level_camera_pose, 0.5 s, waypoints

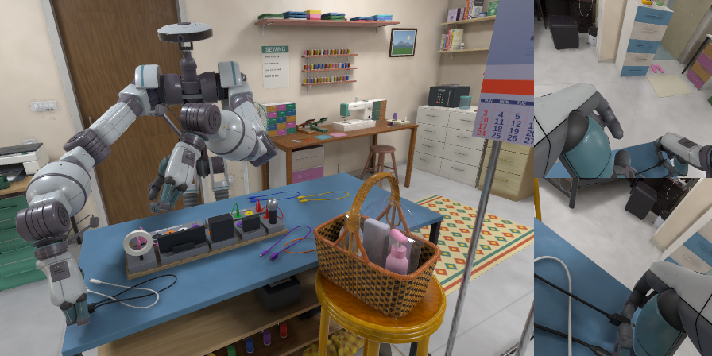R -480 558 571, -8 99 14, 53 16 -84, 0, tips 24 44 133, 27 70 135, 9 56 81. L -293 303 657, -66 75 -8, -39 -25 89, 9, tips 24 -37 133, 26 -79 136, 8 -54 92. Base. Camera 576, -2 35 94, 100 4 0
R380640393492599514553516416000t500500500i500500500m500500500 L427576414434575492461475589009t500500500i500500500m500500500 B500500500

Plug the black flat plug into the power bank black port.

R394615402528590534545520413000t501505498i501494498m500500499 L422579414434575494444456571009
